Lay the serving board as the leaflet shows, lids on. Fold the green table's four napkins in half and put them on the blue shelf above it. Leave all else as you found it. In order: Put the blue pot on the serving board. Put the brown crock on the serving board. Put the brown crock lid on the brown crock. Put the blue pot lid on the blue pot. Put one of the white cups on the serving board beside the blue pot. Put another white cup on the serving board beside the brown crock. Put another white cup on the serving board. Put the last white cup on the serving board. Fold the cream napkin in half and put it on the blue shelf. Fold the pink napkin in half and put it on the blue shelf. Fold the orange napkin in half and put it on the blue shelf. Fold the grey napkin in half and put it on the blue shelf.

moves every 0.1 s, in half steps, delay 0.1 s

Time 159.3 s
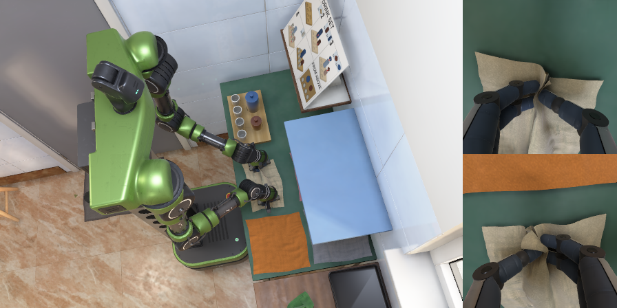C567 R486959376498600500401498487000t500494640i512509644m488507643e408870323 L477958419498600499597502525000t500507639i512491643m488490643e387870447

Rm500488495 Lt500487494i500514495m500512496
Lt500486493i500515494
Ri500486494 Lm500512495
Rt500514493m500487495
hold
R498504498 L498504502
R498496498i500485494m500487494 L498496502
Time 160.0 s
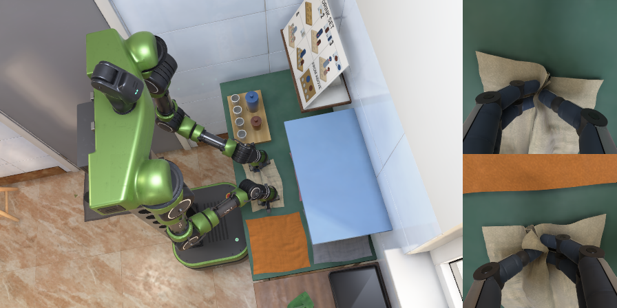C567 R486958376498600500401499487000t500494640i512509644m488507644e408870323 L477958419498600499597502525000t500507640i512492644m488491644e388870447

R498484498 L498484502
R500468500 L498470502
R500452500500500498500t500515493i500485493 L500454502500500498500i500516493m500512495
R498440500501502496500 L500442502501500496500t500485493
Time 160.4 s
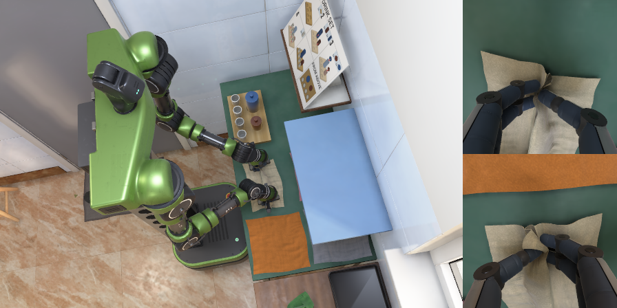C567 R486956376498600500401498487000t500494641i512508645m488507644e407870322 L477956419498600499597502525000t500506640i512492644m488491644e387870447

R496434499t500515492i500484493m500486494 L500434502503500497500
R496432499499502496500 L500432502503500495500
R498430500499502494500t500515492 L500430502i500517492m500513494
R500430500499504494500 L502430502501498494500t500484492m500514494
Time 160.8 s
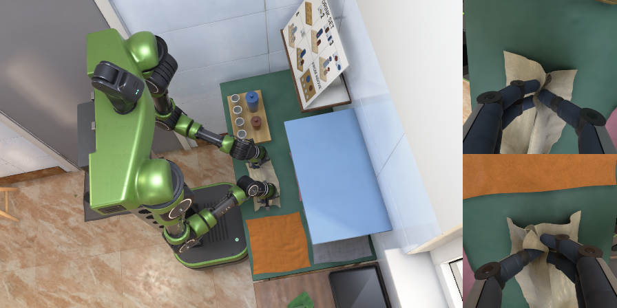C567 R486946376500600500401500488000t500495641i512508645m488507645e405869320 L477946420500600500597500525000t500506641i512492645m488491644e384869449

R498430500500504492500t500516492 L502430502502498492500
R498428500500504492500i500483492m500485493 L502430502502498492500
R498430500502504492500 L501430504504498493500
R498434500502504492500t500516491 L501434504504498493500i500518492
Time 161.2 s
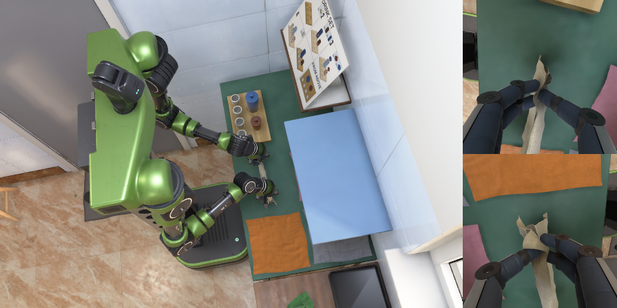C567 R486935376505600500401505490000t500495641i512508645m488507645e403868317 L478935420504600501597496526000t500506641i512492645m488491645e381868450

R500442500501504494500 L503442505504500493500
R500452500499504494500 L501452504501500494500t500484491
R500464500 L502466502501500496500m500515493
L500480502
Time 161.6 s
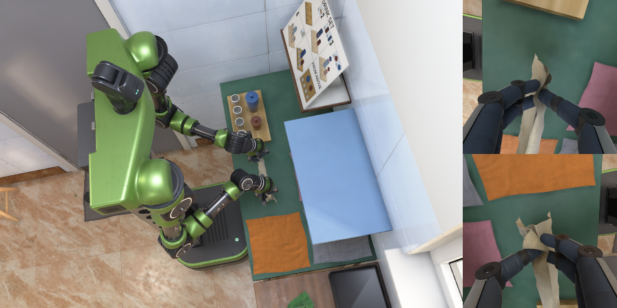C567 R486926376508600501401508492000t500495641i512508645m488507645e401867315 L478926420508600502596492526000t500506641i512492645m488491645e379868451

hold
hold
hold
hold
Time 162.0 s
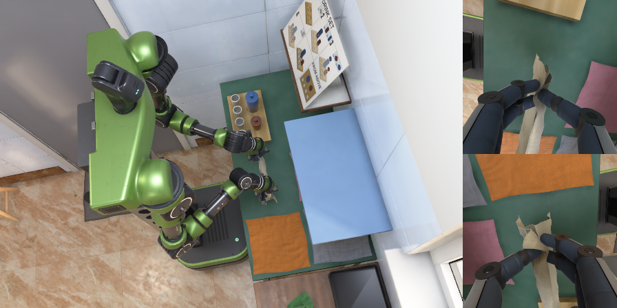C567 R486925376509600501401509492000t500495641i512508645m488507645e401867315 L478925421508600503596491526000t500506641i512492645m488491645e379868452

hold
hold
hold
hold
